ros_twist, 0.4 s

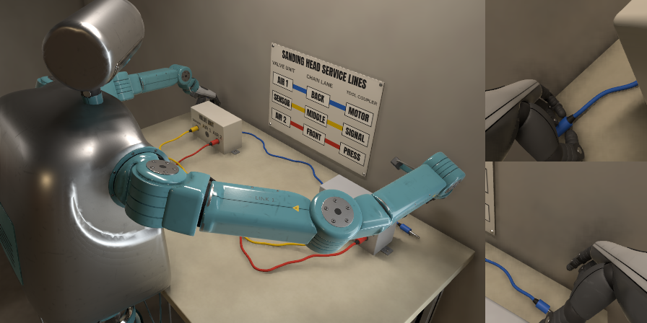R 685 -421 98, 1 30 -95, 100 -2 0, 61, tips 15 -5 124, 15 98 125, 6 44 74. L 681 466 -3, 0 0 -100, -100 -2 0, 14, tips 17 -26 107, 17 -68 108, 6 -43 74. Base. Camera -165 -763 774, 53 64 -56, 77 -64 0

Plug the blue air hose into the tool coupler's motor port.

right_twist: {linear: {x: 0.005, y: 0.021, z: -0.162}, angular: {x: -0.01, y: -0.01, z: -0.16}}
right_gripper: {position: 0.035}
right_thumb: {thumb_x: 0.002, thumb_y: 0.037, thumb_z: -0.037}
right_index: {index_x: 0.001, index_y: -0.042, index_z: -0.043}
right_middle: {middle_x: 0.000, middle_y: 0.000, middle_z: 0.000}
left_twist: {linear: {x: 0.000, y: 0.000, z: 0.000}, angular: {x: 0.00, y: 0.00, z: 0.00}}
left_gripper: {position: 0.014}
left_thumb: {thumb_x: 0.000, thumb_y: 0.000, thumb_z: 0.000}
left_index: {index_x: 0.000, index_y: 0.000, index_z: 0.000}
left_middle: {middle_x: 0.000, middle_y: 0.000, middle_z: 0.000}
cmd_vel: {linear: {x: 0.000, y: 0.000}, angular: {z: 0.000}}
